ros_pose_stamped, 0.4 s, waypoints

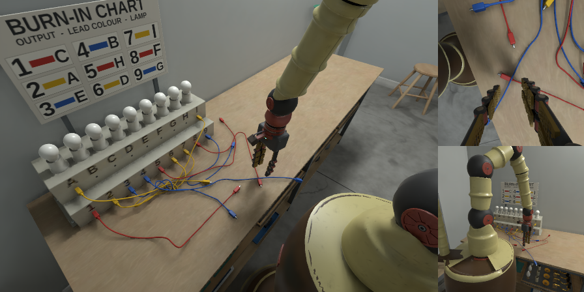R 334 -256 81, 2 0 -100, 84 -54 2, 44. Base. Camera 279 290 688, 28 -66 -70, -91 -41 2
pose: {position: {x: 0.3337, y: -0.2562, z: 0.0809}, orientation: {x: 0.877, y: 0.481, z: 0.010, w: 0.004}}
gripper: {position: 0.0437}
base: {forward: 0.0000, left: 0.0000, turn_left: 0.000}

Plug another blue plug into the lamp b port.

pose: {position: {x: 0.2226, y: -0.3214, z: 0.0754}, orientation: {x: 0.969, y: 0.249, z: 0.004, w: 0.004}}
base: {forward: 0.0000, left: 0.0001, turn_left: 0.000}
